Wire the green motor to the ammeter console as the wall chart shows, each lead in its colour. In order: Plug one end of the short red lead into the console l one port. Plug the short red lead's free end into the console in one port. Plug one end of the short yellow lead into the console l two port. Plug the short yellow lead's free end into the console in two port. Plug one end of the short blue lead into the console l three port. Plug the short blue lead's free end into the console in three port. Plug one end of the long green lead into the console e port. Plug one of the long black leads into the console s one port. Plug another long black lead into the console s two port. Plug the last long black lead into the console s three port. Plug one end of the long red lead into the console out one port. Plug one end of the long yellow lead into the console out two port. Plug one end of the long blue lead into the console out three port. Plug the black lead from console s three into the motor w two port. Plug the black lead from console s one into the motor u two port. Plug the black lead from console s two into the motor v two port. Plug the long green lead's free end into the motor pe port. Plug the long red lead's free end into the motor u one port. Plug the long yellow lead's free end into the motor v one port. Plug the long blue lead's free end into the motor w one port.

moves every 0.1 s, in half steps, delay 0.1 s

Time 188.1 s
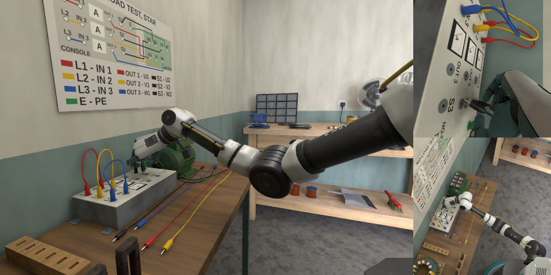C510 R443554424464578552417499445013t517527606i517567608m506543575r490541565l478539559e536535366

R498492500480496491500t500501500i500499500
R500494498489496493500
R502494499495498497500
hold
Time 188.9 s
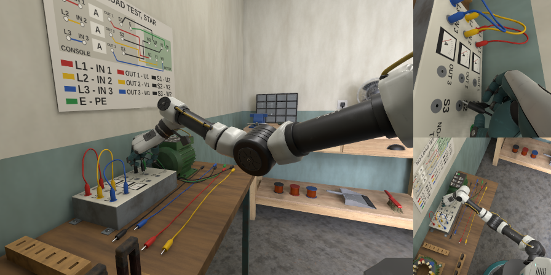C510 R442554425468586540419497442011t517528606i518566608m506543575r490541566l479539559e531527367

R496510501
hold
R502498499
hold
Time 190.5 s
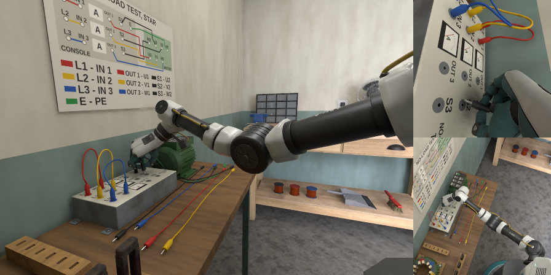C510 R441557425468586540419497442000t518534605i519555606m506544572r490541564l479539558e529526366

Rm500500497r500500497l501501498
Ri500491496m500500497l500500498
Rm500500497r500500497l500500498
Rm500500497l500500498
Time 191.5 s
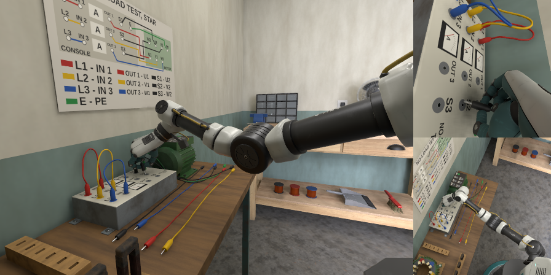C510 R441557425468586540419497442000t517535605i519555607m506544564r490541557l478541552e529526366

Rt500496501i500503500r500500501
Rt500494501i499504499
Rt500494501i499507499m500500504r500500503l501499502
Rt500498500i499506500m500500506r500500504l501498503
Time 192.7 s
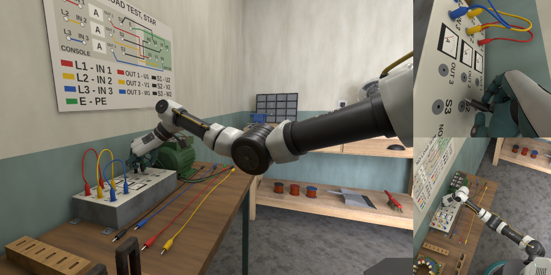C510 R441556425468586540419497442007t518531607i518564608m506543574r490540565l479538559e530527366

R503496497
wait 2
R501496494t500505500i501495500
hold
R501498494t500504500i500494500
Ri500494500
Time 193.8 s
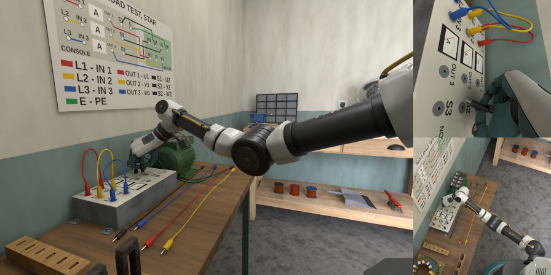C510 R441556424468586540419497442001t517534606i518557608m507543574r490540565l478539559e530527366

Rt501509496i501491496m500500497r500500497l501501497
Ri501491496m500500497r500500497
Rm500500497l500500498
R503492497t502514493i503487492m500500497r500500497l500500498
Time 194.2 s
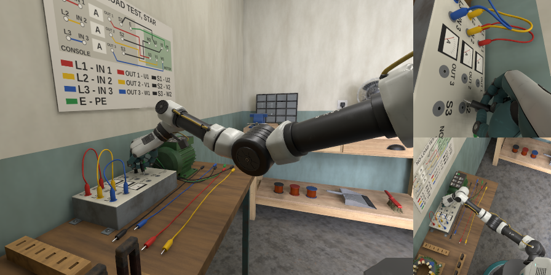C510 R441556424468586540419497442000t517536605i519556608m507543569r491540561l479540555e530527366

R505488495t502516491i503484490m500500497l500500498
R507480496504502501500t503517491i504483489m500500497r500501497l500501498
R509476496509504504500m500500497l500501498
R511472497517508508500m500501498
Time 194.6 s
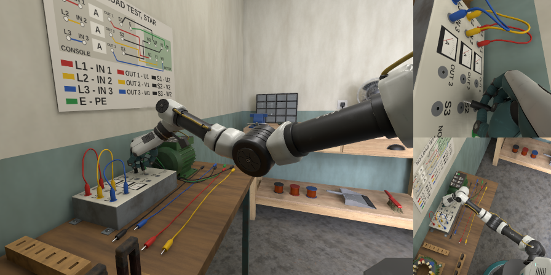C510 R442555424468586541418497442000t517537605i519556608m507543566r491540558l479540553e531528366

R511476499522512512500m500501498r499501499l500501499
R509476498526512513500
R506478500528512513500
R506480500526512513500m500501500r500501499
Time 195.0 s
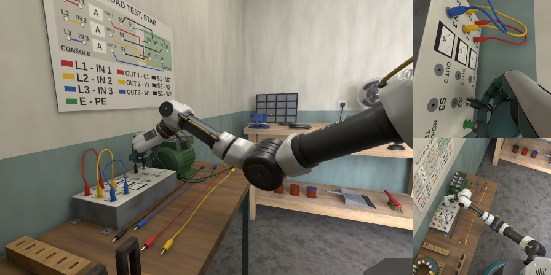C510 R443550425466577555415499448000t518537605i519556608m507544563r490541557l478542551e537537365

R504484499518510511500
R504488499511506507500
R502492499505502503500
hold
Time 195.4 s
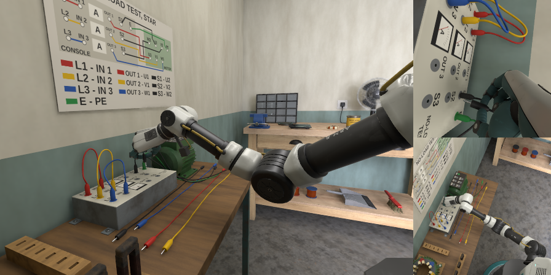C510 R444547426465566566411499454000t518537605i519556608m507545563r490542556l478542551e541542363

hold
hold
R500504500498500500500
R500510502496500499500
R499516504492500500500
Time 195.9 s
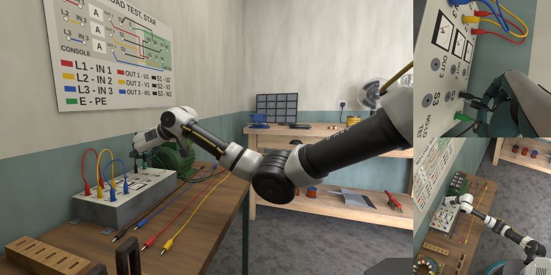C510 R444547426465566567411499454000t518537605i519556608m507545563r490542556l478542551e541543363

R499520506492500500500
R499518506492500500500
R499516504494500500500
R500510502
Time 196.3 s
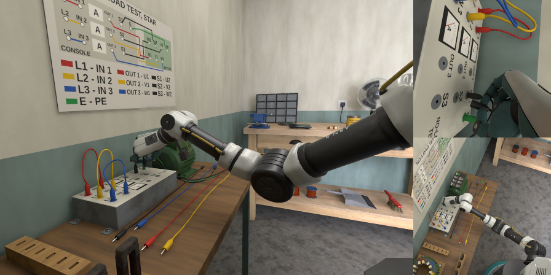C510 R443552427465569563411497454000t518537605i519556608m507545563r490542556l478542551e540542364

R500510500498500500500
R501508496
R503506495
R506504493t502516492i504483488r500501500
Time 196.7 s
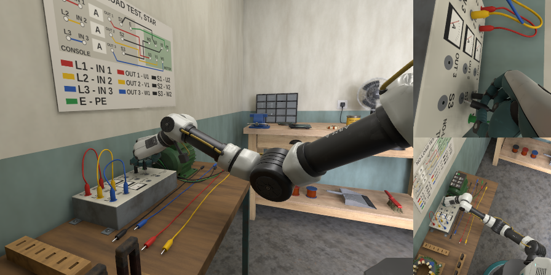C510 R443555428465571562411496454000t518537605i519556608m507545563r490542556l478542551e540541364

R506504493
R506504491
R506500491
R506496491
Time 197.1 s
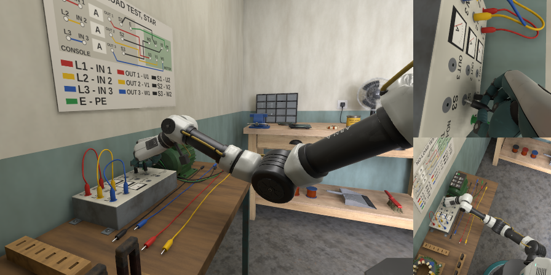C510 R443556427465571561411496454000t517537605i519556608m507545563r490543556l478542551e541542363

R508498492504500501500
R509498490518500509500
R509498488535502517500
R510500484544502521500
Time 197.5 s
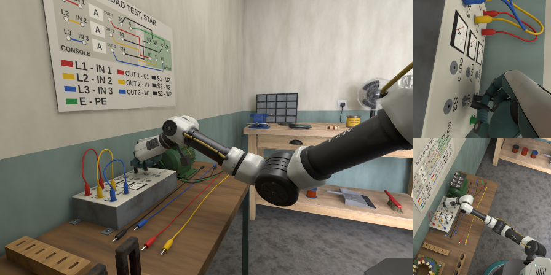C510 R444555426463567565411496454000t517537605i519556608m507545563r490543556l478542551e544545363

R508502485542502521500
R507504489529500515500
hold
hold
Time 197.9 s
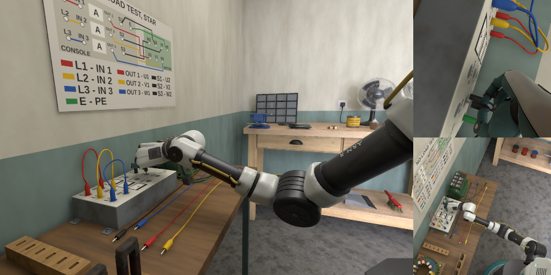C510 R445554424457542580411496454000t517537605i519556608m507545563r490543556l478542551e551554358

hold
R503508497t504520490i505479484
R503514497t504521489i505479483
R503520497i505478483
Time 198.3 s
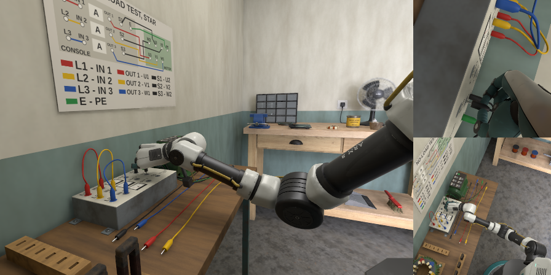C510 R445554424456540580411496454000t517537605i519556608m507545563r490543556l478542551e552555358

R504522499
hold
hold
hold
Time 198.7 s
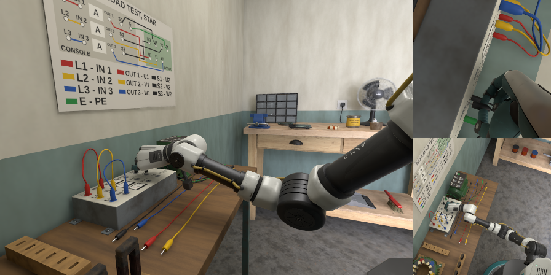C510 R445555424456540580411495454000t516538605i519556608m507545563r490543556l478542551e552555357

R504514499t505515492i504482487
R505510497t501505498i501493497
R505504497t500499500i500501500
R504498499499500496500t500497501i500503500
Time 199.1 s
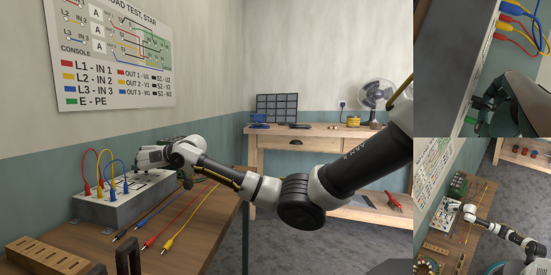C510 R445555424456540580411495454000t515537605i518557608m507545563r490543556l478542551e552555357

R502486499496500493500t501497501
R503472497490500489500
R503464497486500488500t500499499
R505464497486500488500t502504501i500495500m499498511r500497510l501497508
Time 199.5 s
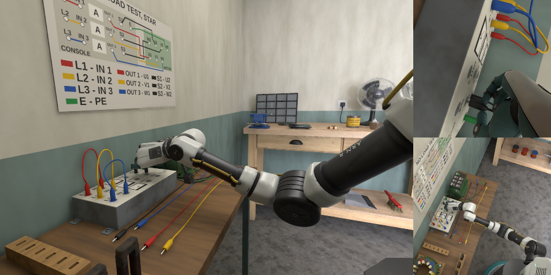C510 R446553424459547578411498454004t516534606i518560608m507545563r490543556l478542551e551554359

R503472497492500492500
R501484496i500495500m500499509
R501494496i501495499
Rt500502500i501495499l500500501
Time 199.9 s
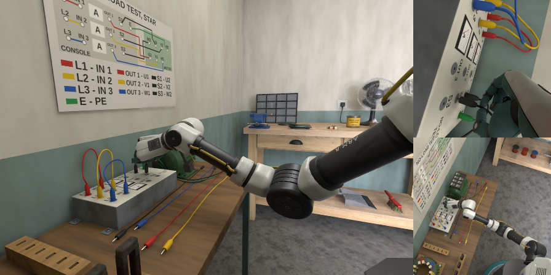C510 R446550423461553576411500454000t518537607i519555608m506543573r490540566l479539559e548550361

Ri501495499
R502498499t500504500i501495499
R502506499t500505499i501495498
R502512499t500505499i500499499
R500522498t501506496i501493496r500500499
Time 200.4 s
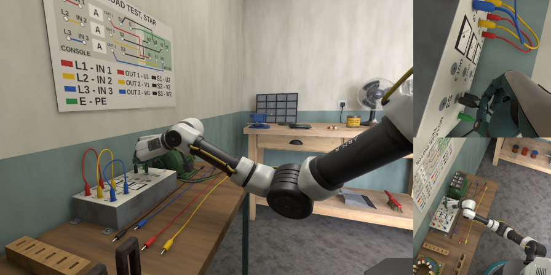C510 R446550423461552576411500454000t517539607i520552609m507543574r490540566l479539560e549550361

R498530500t502516489i503484488m500500497r500500497l500501498
R496536499t505524481i505476479l501500497
R496542501t506525480i506476478m500500497r500500497l501500497
R499546504t506524482i506477480m500500497r500500497l501500497
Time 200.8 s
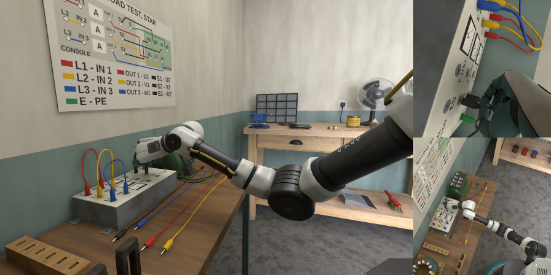C510 R445552424460551576411499454000t516542604i520550607m507544572r490540564l479539558e548551360

R501546504t506523482m500500497r500500497
R503550505m500500497r500500497l500500498
R505552505m500500497r500500497l500500498
R505554503m500500497l500500498
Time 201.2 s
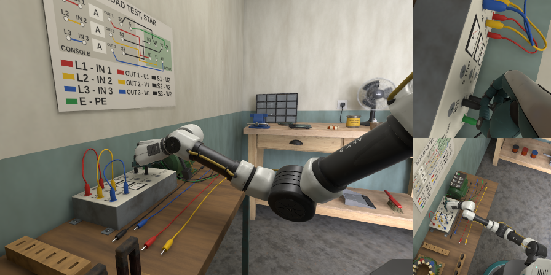C510 R445553424460550576411499454000t515543604i519551606m507544568r490540560l479539555e548551359

R504554501m500500497r500501498l500501498
Rm500500497
Rm500501498r500501498l500501499
Rm500501498r499501499l500501499
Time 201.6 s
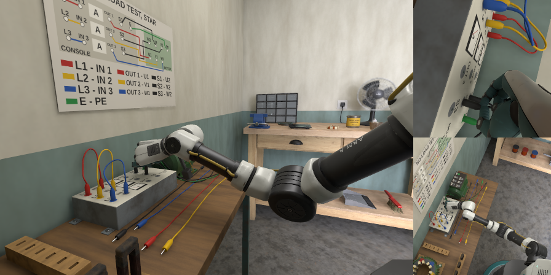C510 R445553424460550576411498454000t515543604i519551606m507544565r491540558l479540553e548551359

Rr499501499
Rr499501499l500501499
R504548501t506520484i505479483m500500501r500501500
R504540501t504509494i502491493m500498503r500500502l501499503
R502526499t502494502i499506500m500499506r500499507l500499503
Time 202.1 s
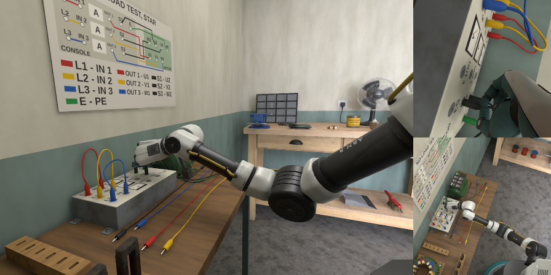C510 R445553424460551576411499454000t515543604i519551606m507545563r490542557l478541551e548551359

R501508494t502488502i498512501m499499510r500499505l500498505
R503496486t503485503i498513502l500499503
R509486480t506486504r500500502
R513476472t503493502i499503501r500500502l501500502
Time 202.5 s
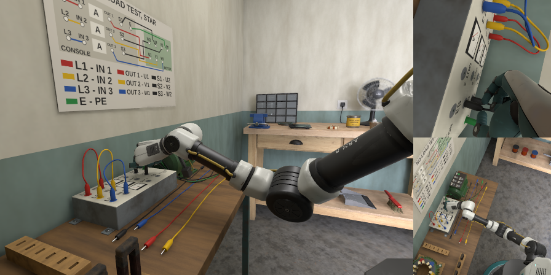C510 R445554423461554575411500454006t517531606i518563608m506543573r490541562l478539556e548551359

R516470469500500502500t500501500i500499500r500500502
R518472467494504500500r500500502
R519476466485508501500r500500502l500500502
R519486464477512502500
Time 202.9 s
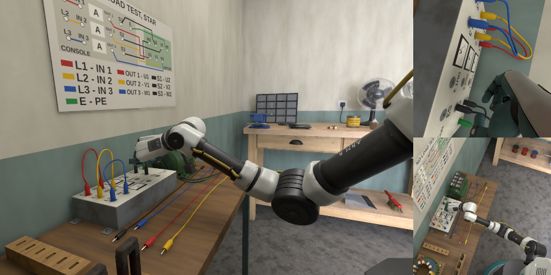C510 R448549417462555575410499456008t518530607i518564608m506543574r490541565l479539558e550553359

R522494460470516503500
R525502459467518502500
R527504457467518502500
R527506459467518502500
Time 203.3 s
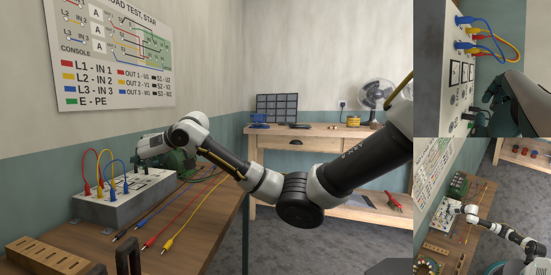C510 R454549408470571564406487469008t518530606i518564608m506543574r490541566l478539559e553555358

R525508459467520502500
R525512459465520502500
R525512457464518503500
R525512457466518504500
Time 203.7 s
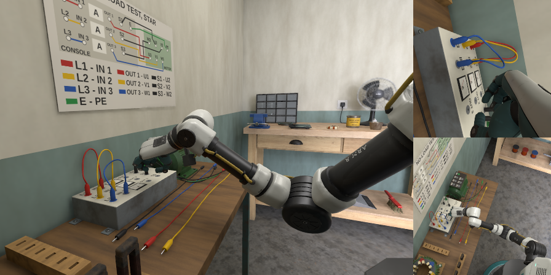C510 R458552400476583550403481484008t518530606i518563608m506543574r490541566l478539559e555557357

R525514459467518502500
R525516459467518502500
R525516459467518502500
R525520457466518504500
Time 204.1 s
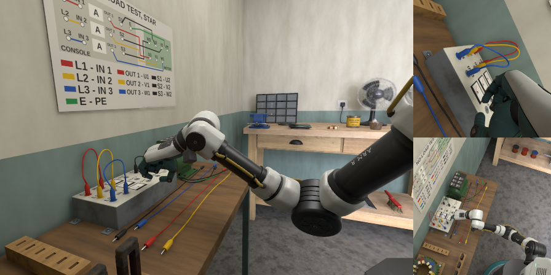C510 R463556391479592532403477502008t518530606i518563608m506543574r490541566l478539559e560559357

R525520457466518504500
R527522457465518502500
R527522457465518502500
R525524459467518502500
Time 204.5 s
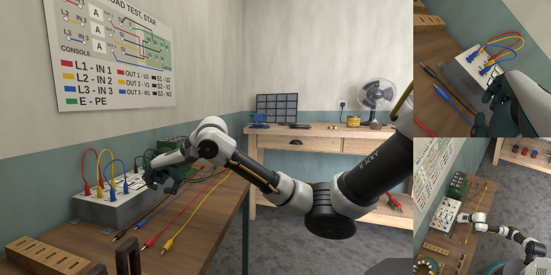C510 R468561382480597511405478520008t518530606i518563608m506543574r490541566l478539559e567561356

R524526461468518502500
R519522466473516502500
R515514475481510501500
R508506485489506501500
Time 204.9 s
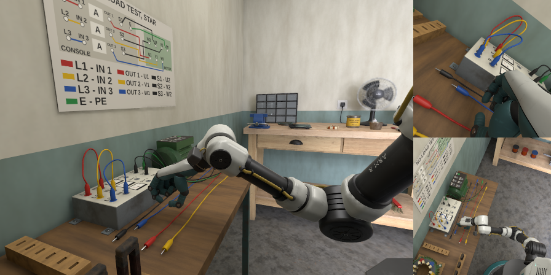C510 R473566374478597494408482536008t518530606i518563608m506543574r490541566l478539559e574562356

R504500493496502501500
hold
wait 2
Rt503502501i500502501m500500502
Rt524514502i498519509m500500514r500499507l500500501
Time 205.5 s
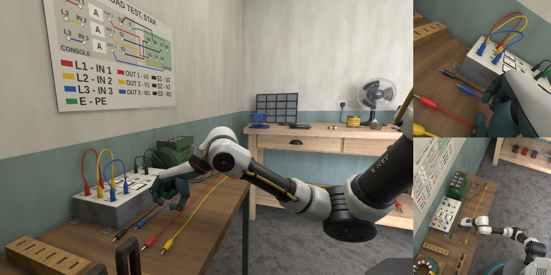C510 R473567373478597491409483538008t518530606i518564608m506543574r490541566l478539559e576562356

Rt542531495i501552507m498529545r499507532l499500516
Rt543547482i506565495m497581545r494547553l493522540
Rt523554470i507557480m499602516r494592533l483564537
Rt499546470i509530481m501578487r494591502l482580509
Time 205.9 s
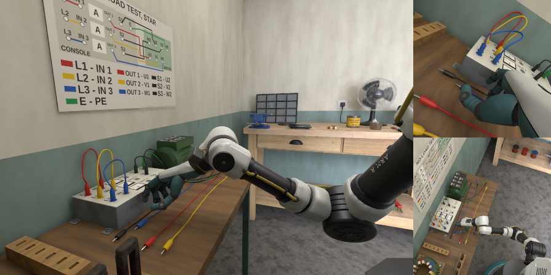C510 R473567373478597491409483538026t565566599i520622613m503593627r488563613l477547590e576562356

Rt486529480i505511490m501533482l485560486
Rt489512492i503501499m501512491
Rt495499504i502496505m500488504r500496503l498504496
Rt495489513i502483515m500433502r503450516l502482512
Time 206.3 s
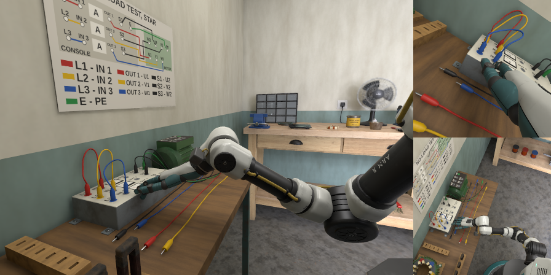C510 R474567373478597491409483538019t557603574i526641599m504635618r483636605l458620587e577562355

R496496499t487482517i503478517m501405467r506408491l512437512
Rt479480514i501476516m501425444r507412453l519420478
Rm501470449r504452443l516441454
Rt491492505i500491505l509478460
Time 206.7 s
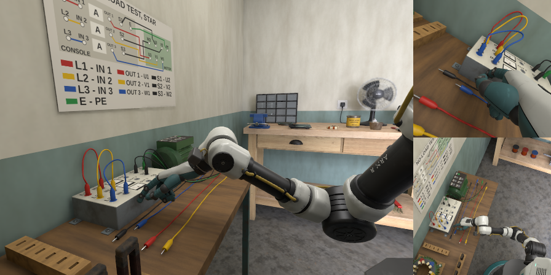C510 R473567373478597491409483538000t537582593i529614620m505539574r490536573l476538574e576562355

Rt497498500i500496502m500500493l503499481
Rt499498500m500501495r500501494l500501494
R499504496r499501495
R497516489
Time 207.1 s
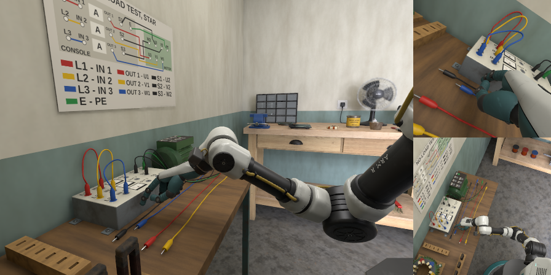C510 R473568373478597491409483538000t534579594i529610621m505540565r490537560l478537555e576563355

R495528486
R495536486t499500500
R496536491t499500500
R500530494
